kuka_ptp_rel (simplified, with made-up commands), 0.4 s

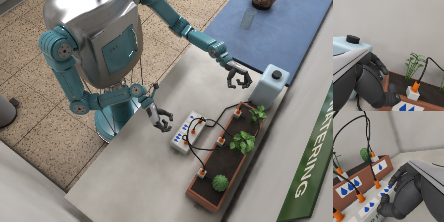R joints 13 12 -43 110 -49 -68 133, 523 -105 928, 81 38 -44, 46 -88 10, 13, tips 17 27 106, 17 67 108, 6 43 74. L joints 35 25 -19 85 34 -29 63, 676 197 1004, 52 -74 -43, -85 -50 -18, 14, tips 17 -26 107, 17 -67 108, 7 -43 74. Torso joints 334. Base. Camera 773 -510 1914, -28 39 -88, 79 61 2

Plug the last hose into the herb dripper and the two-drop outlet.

END
